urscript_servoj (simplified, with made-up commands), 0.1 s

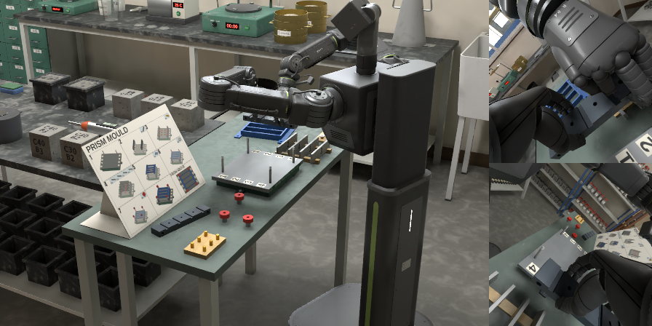R joints 111 23 -108 112 -53 43 141, 364 59 958, 0 -1 -100, -35 93 -1, 34, tips 13 16 105, 20 62 105, 5 62 105, -8 34 48, -18 35 43. L joints 106 52 -105 118 -80 46 173, 455 93 957, 1 0 -100, -35 93 0, 34, tips 13 -16 105, 20 -63 105, 5 -63 105, -9 -35 47, -18 -35 43. Torso joints 655. Base. Camera -1261 1658 1815, 69 -60 -41, -66 -75 -1
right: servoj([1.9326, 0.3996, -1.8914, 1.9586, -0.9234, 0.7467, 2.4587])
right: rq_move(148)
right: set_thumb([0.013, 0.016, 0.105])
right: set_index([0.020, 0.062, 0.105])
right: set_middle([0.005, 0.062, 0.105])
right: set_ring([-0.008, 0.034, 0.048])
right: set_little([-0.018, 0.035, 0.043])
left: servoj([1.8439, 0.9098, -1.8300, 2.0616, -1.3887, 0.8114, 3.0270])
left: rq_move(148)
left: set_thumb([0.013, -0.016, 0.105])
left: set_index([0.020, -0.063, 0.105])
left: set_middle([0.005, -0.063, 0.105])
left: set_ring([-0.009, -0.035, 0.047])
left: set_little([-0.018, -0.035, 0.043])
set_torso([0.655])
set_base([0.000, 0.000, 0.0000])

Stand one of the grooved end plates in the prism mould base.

right: servoj([2.0236, 0.2818, -1.9210, 2.0829, -0.9830, 0.5819, 2.6782])
right: rq_move(196)
right: set_thumb([0.017, 0.053, 0.089])
right: set_index([0.018, 0.042, 0.099])
right: set_middle([0.004, 0.043, 0.098])
right: set_ring([-0.009, 0.035, 0.047])
right: set_little([-0.018, 0.036, 0.043])
left: servoj([2.0979, 1.0669, -2.0916, 2.2816, -1.3486, 0.7332, 3.0317])
left: rq_move(194)
left: set_thumb([0.017, -0.053, 0.089])
left: set_index([0.018, -0.042, 0.099])
left: set_middle([0.004, -0.044, 0.098])
